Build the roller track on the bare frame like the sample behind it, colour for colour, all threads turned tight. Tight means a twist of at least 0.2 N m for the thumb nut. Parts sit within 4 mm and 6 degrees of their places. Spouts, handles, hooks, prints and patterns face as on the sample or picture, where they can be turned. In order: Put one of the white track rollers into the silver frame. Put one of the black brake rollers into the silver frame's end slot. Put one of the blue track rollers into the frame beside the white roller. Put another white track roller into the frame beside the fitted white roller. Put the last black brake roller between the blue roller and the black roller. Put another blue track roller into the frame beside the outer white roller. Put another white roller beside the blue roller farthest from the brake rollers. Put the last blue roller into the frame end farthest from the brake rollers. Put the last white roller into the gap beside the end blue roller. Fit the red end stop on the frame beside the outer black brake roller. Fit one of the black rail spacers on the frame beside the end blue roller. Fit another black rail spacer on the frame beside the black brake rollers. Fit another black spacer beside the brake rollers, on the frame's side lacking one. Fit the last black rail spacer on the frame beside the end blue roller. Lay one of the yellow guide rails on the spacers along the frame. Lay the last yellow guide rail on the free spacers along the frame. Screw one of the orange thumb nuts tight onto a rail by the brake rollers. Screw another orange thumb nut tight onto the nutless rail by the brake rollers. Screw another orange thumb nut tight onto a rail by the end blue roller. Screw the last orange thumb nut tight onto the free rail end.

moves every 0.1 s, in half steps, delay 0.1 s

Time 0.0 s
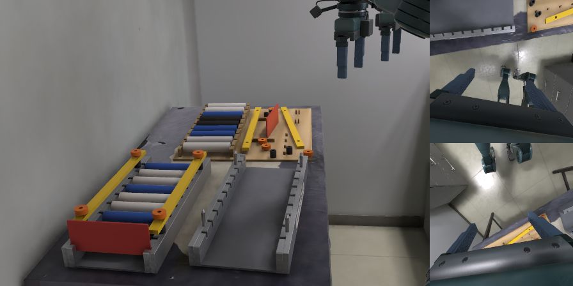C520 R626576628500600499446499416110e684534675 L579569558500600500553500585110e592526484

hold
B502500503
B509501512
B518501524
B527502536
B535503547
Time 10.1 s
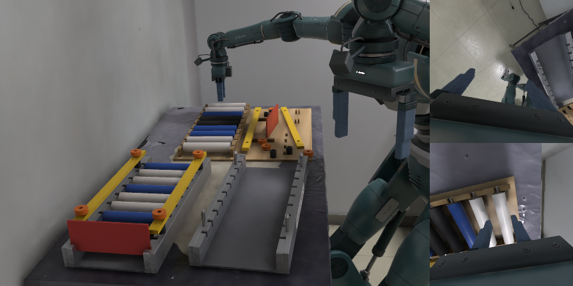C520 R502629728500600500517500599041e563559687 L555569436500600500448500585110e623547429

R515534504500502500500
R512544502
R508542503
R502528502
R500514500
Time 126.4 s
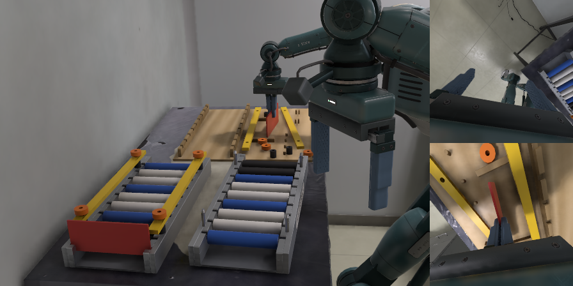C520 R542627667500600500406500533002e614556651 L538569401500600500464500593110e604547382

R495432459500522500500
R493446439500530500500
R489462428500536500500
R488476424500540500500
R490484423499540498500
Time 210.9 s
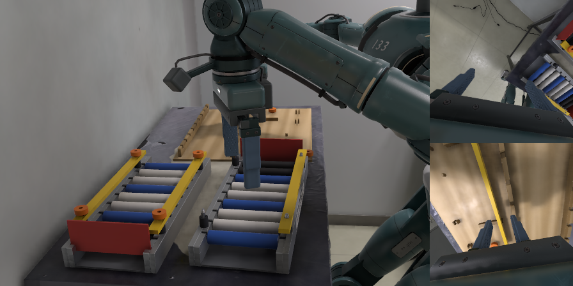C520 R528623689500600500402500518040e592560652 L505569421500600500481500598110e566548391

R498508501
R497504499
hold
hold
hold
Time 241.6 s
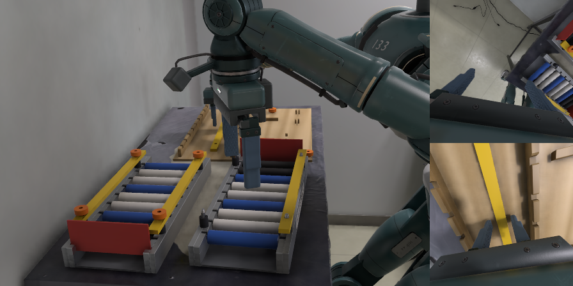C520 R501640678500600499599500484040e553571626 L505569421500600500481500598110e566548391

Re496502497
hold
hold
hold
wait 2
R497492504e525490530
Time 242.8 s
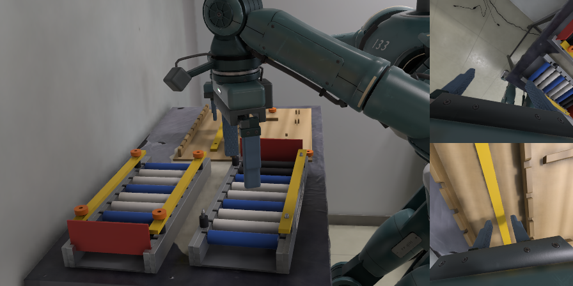C520 R501630677499600499599501484040e565565639 L505569421500600500481500598110e566548391

R489484424
R486494428
R489500447
R494500467
R497500486
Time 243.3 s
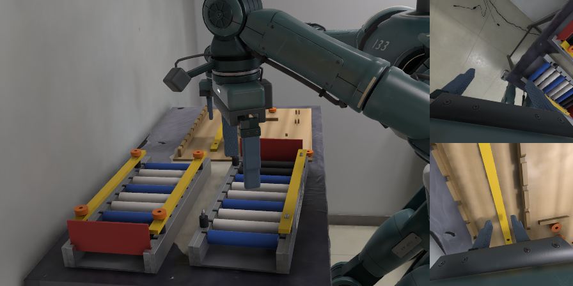C520 R498627661499600500599501484040e570563642 L505569421500600500481500598110e566548391

R498500492
hold
hold
hold
hold
hold
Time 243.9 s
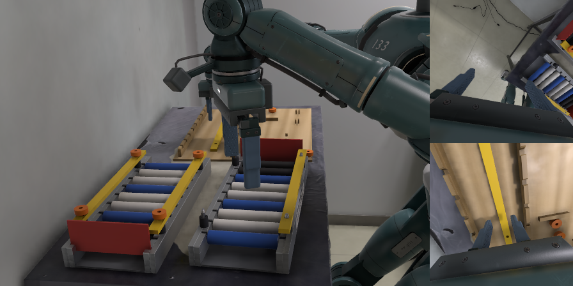C520 R498627659499600499599500484040e570563642 L505569421500600500481500598110e566548391

hold
R500502496 B500498500
R497502490 B500495500
R497500486 B500492500
R495500482 B499490500
R495500478 B499489500
R495500473 B499487500
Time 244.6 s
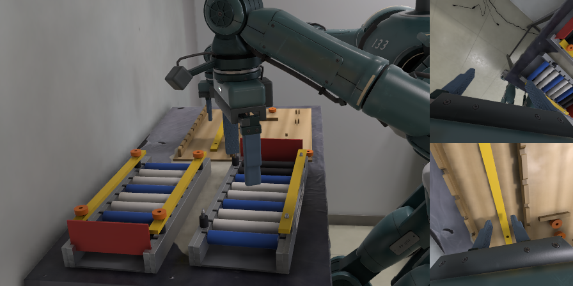C520 R498627659500600499599500484040e571564646 L506569424500600500481500598110e567548395

R495500473 B500486500
R494500472 B500484500
R494500469 B500484501
R494500469 B499484501
R494500472 B499485500
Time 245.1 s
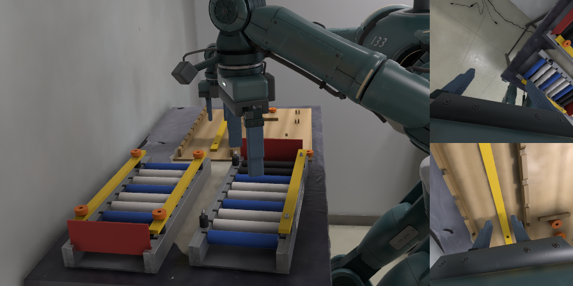C520 R497627659499600500599500484040e572564654 L508569433500600500481500598110e569548402

R494500472 B499486500
R495500473 B500487500
R495500478 B500489500
R496500484 B500491500
R498500488 B499494500
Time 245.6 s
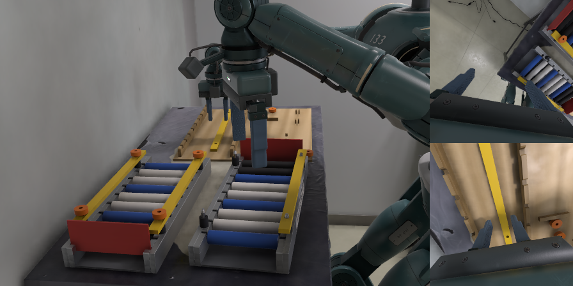C520 R497627660500600499599500484040e572564659 L509569439500600500481500598110e570548409

R500500491 B500496500
hold
hold
hold
hold
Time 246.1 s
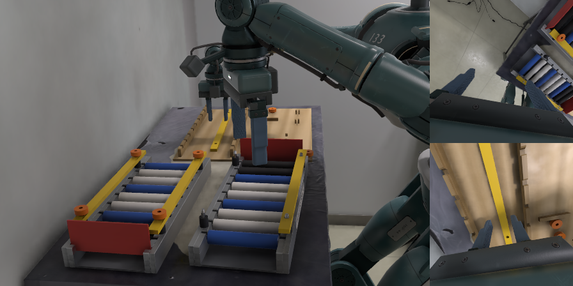C520 R498627659500600499599500484040e572564660 L509569440500600500481500598110e570548410

hold
hold
R502502508
R503506519
R507514537
R508520553
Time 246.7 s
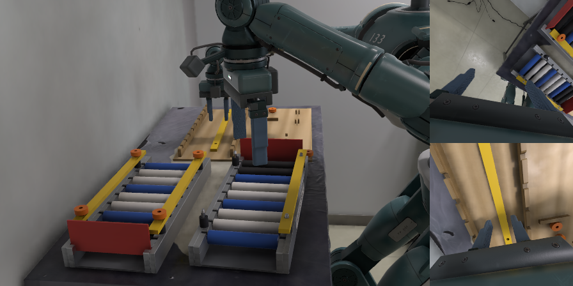C520 R499629665500600499599500484040e573564660 L509569440500600500481500598110e570548410

R511530567
R514536572
R511542558
R507544537
R502538517
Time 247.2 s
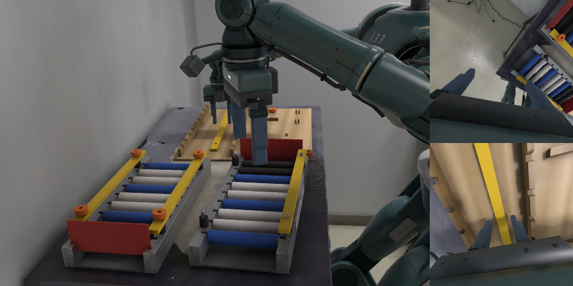C520 R501639679500600499599500484040e572569659 L509569440500600500481500598110e570548410

R501526506
R500512500
R500504500
hold
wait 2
R497500499500500500475
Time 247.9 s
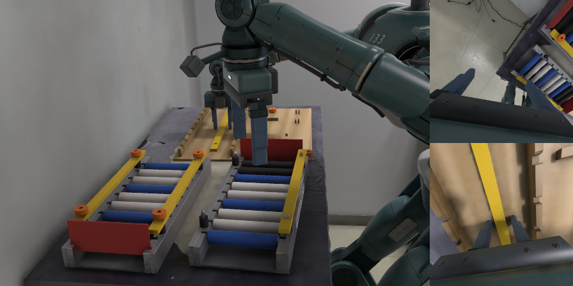C520 R501641679499600499599500484040e571570658 L509569440500600500481500598110e570548410

hold
hold
hold
hold
hold
R500498500500500500493
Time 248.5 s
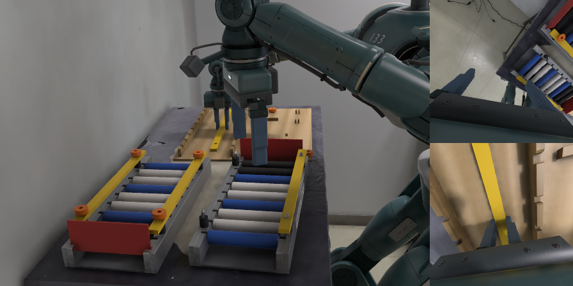C520 R501641679499600499599500484021e571570658 L509569440500600500481500598110e570548410

R500488500500500500504
R500472500
R500448496500498500500
R499424489500494500500
R499410473499484498500
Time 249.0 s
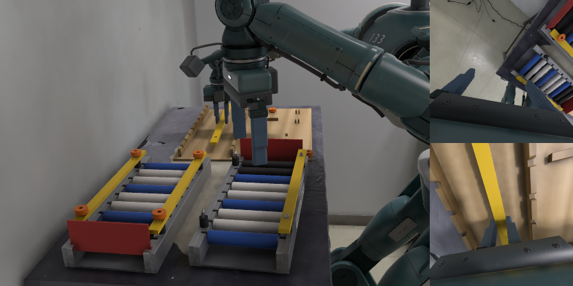C520 R501631678499600500599501486020e573566660 L509569440500600500481500598110e570548410

R500408459499476498500
R500420445500468500500
R499438439500464500500
R499458435499462498500
R500470436499462498500
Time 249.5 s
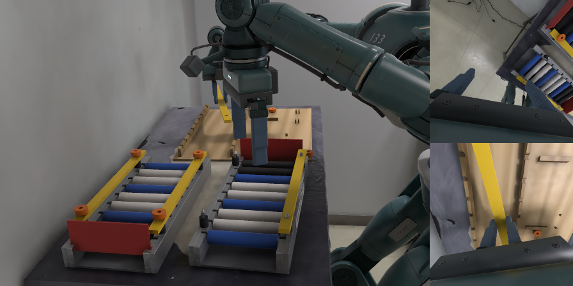C520 R501613664500600500599500515020e576559662 L509569440500600500481500598110e570548410

R500478436498462501500
R500482436498462501500
R499488435500462500500
R497492436500462500500
R497496436499462498500
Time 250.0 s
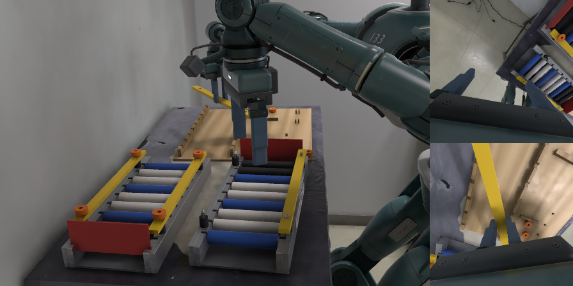C520 R500608647500600500588500548020e574558661 L509569440500600500481500598110e570548410

R499498435499462498500e485494492
R500500436500460500500e485494490
R500500436498462501500e485498490
R500500436498462501500e482502487
R500500436500462500500e479500486
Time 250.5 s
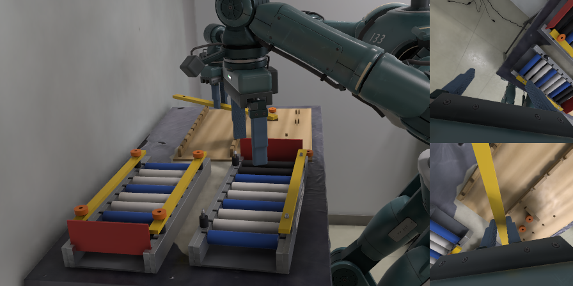C520 R500608631500600499566501575020e570557659 L509569440500600500481500598110e570548410

R500500436500462500500e477498483
R500500436500462500500
R497500436500462500500
R499500435500462500500
R500500436498462501500
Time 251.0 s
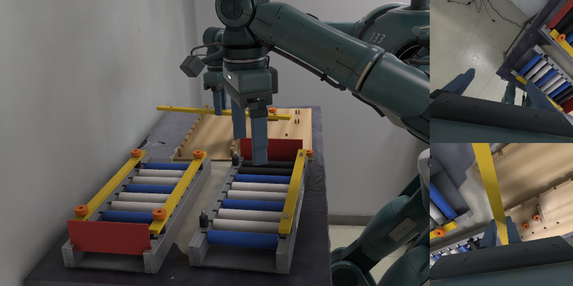C520 R500608614500600500536500593020e564557654 L509569440500600500481500598110e570548410

R500500436498462501500
R498500437500462500500
R498498437500462500500
R500498436500462500500
R500500436500462500500
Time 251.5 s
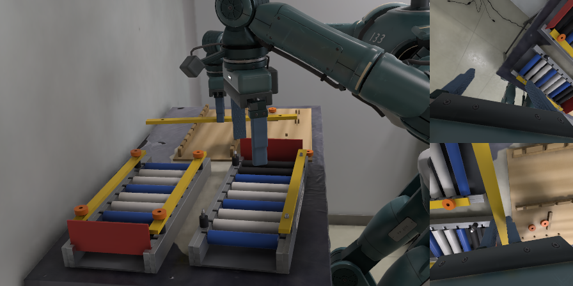C520 R500608597500600499502501600020e557557647 L509569440500600500481500598110e570548410

R500500436500462500500
R500500436499462498500
R500500436500462500500
R500500436500462500500
R500500436500462500500
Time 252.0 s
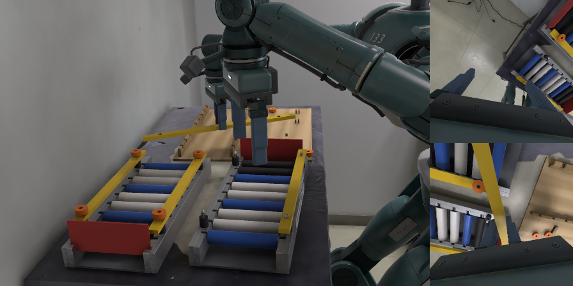C520 R500608580500600500467500595020e549557637 L509569440500600500481500598110e570548410

R498500437498462501500
R498500437498462501500
R500500436500462500500
R499500435500462500500
R499500435500462500500
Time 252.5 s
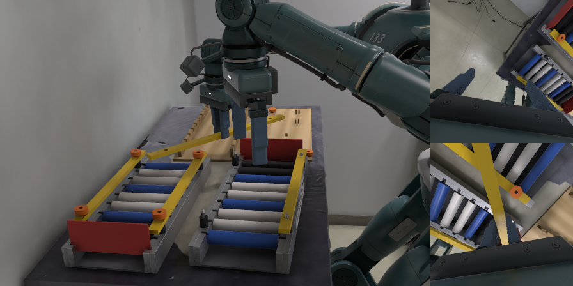C520 R499608562500600499434501575020e543557625 L509569440500600500481500598110e570548410

R500502436500464500500
R500504436500462500500
R498506437498462501500
R498508437498462501500
R500512436500462500500
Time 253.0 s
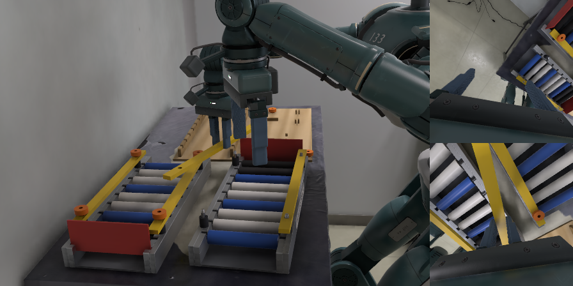C520 R499609547501600499414501552020e539558611 L509569440500600500481500598110e570548410

R500516436500462500500
R500524441500466500500
R499530453500472500500
R500530470500482500500
R500524487498492501500
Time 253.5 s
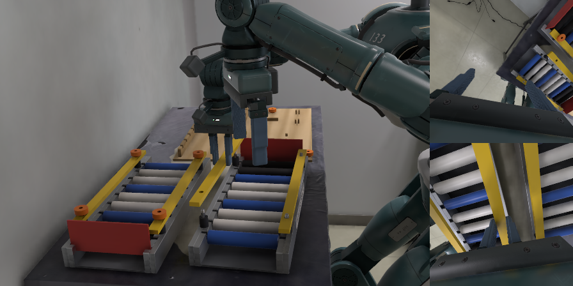C520 R499616533501600500403501526020e537561598 L509569440500600500481500598110e570548410

R500516496
R500508500
hold
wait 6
R498502501
R498504501
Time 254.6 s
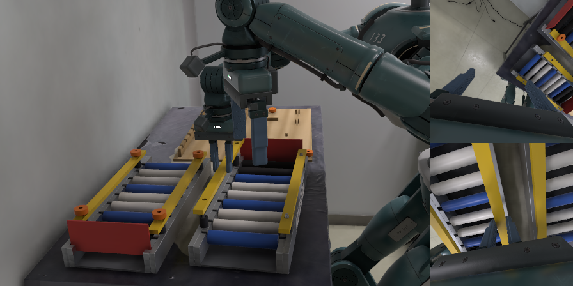C520 R499618533501600499403501525020e538562598 L509569440500600500481500598110e570548410

R496508500
R496508500501500502500
R496508500
R496506500
R496508500
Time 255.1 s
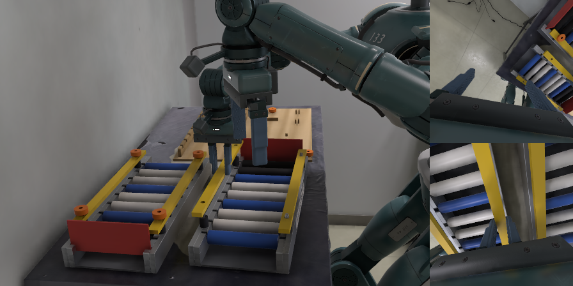C520 R498620533500600499403500525020e538563597 L509569440500600500481500598110e570548410

R500510500
R500510500
R500510500
R500510500
R500510500
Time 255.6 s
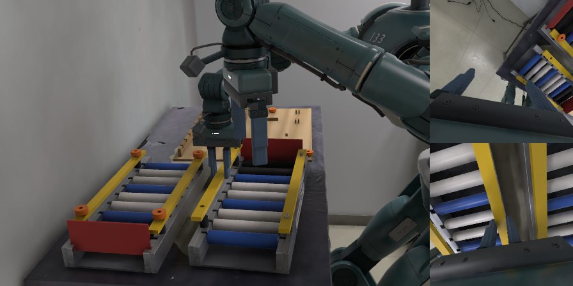C520 R498623533500600499403500525020e538564597 L509569440500600500481500598110e570548410

R500510500
R500510500502498499500
R501512502
R503514501
R503512501
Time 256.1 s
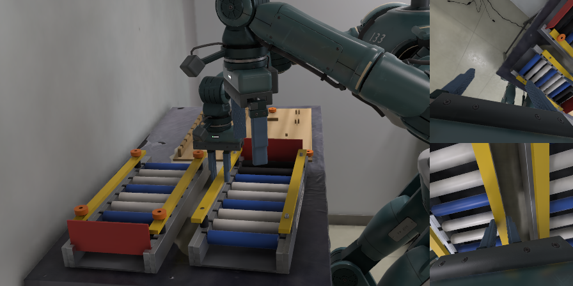C520 R498624533500600498403500525021e538565597 L509569440500600500481500598110e570548410

hold
R503512501504500498510
hold
R500506500
hold
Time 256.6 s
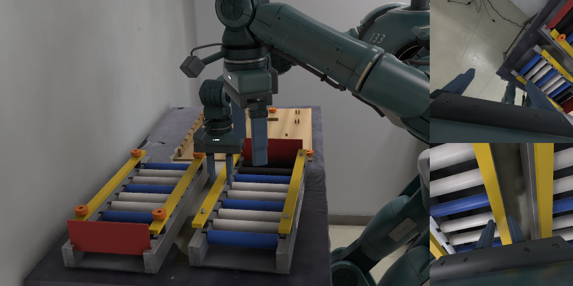C520 R498626533500600499403500525030e538566597 L509569440500600500481500598110e570548410

hold
hold
R500488500
R502474504
R504458520
R509450543500498500511
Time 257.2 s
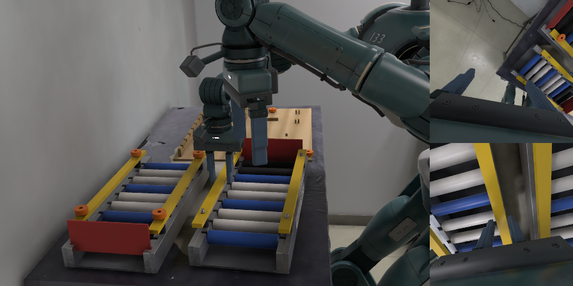C520 R498622534500600500403500525030e538563599 L509569440500600500481500598110e570548410

R518454572500496500500
R525468593500494500500
R527482604500494500500
R527488608502494499500
R528494607501494497500
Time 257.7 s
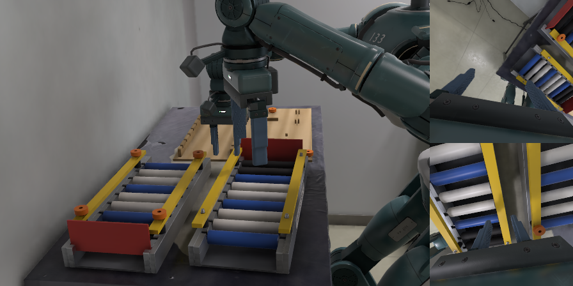C520 R503613555499600499402499521041e542559623 L509569440500600500481500598110e570548410

R528498607501494497500
R528500607
R528500607500496500500
R528500606500494500500
R528502606501494497500
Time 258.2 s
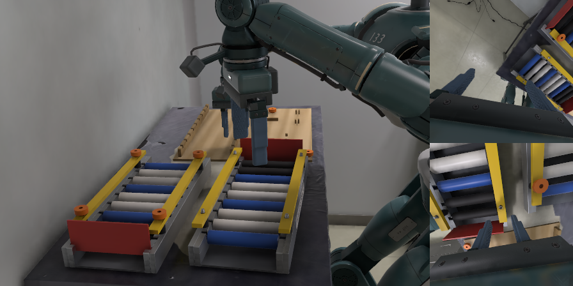C520 R511613583499600500401499516041e557559647 L509569440500600500481500598110e570548410

R528500606501494497500
R528500607500494500500
R528500607500494500500
R527500608502494499500
R526500607502494499500e576492543
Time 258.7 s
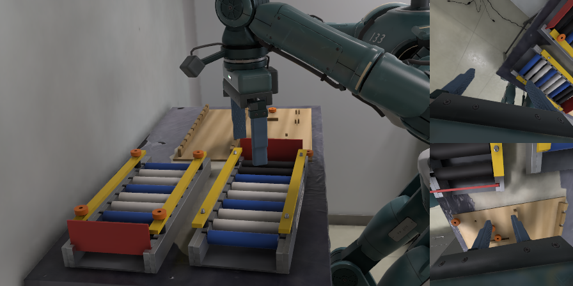C520 R519613614500600500400500510041e576559663 L509569440500600500481500598110e570548410

R528500606500494500500e577492538
R528500606500494500500e574492533
R527500608
R527500608502496499500
R528500607502494499500
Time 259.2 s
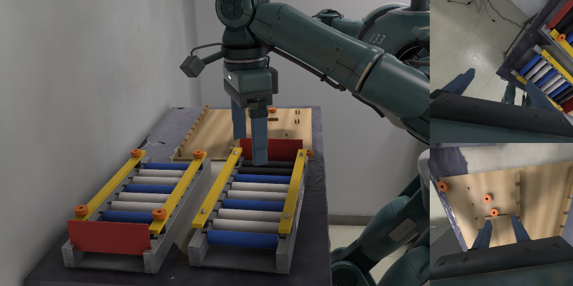C520 R526613642500600500400500505041e596558671 L509569440500600500481500598110e570548410

R528500607500494500500
R528500607500494500500
R528500607502494499500
R526500607502494499500
R526500607500494500500
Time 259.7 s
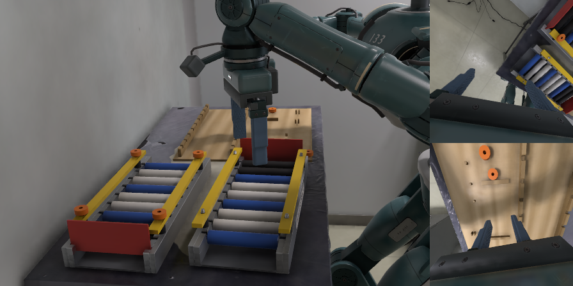C520 R533613668500600500400500500041e608558673 L509569440500600500481500598110e570548410

R527500608500494500500
R528502607502494499500
R528506607502494499500
R528512606502494499500
R527518604500494500500
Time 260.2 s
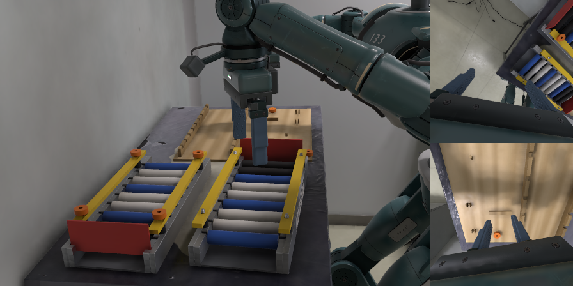C520 R540613696500600500400500495041e611558673 L509569440500600500481500598110e570548410

R524534599500494500500
R522548591503494501500e470506498
R516562568e467510497
R511566546
R505556522
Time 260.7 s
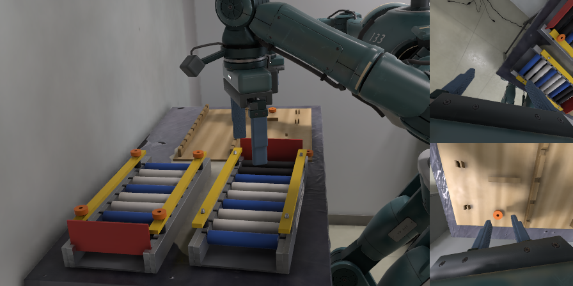C520 R546625718500600500400500491041e603561672 L509569440500600500481500598110e570548410

R499536507
R498518501
R497508499500498500500
hold
hold
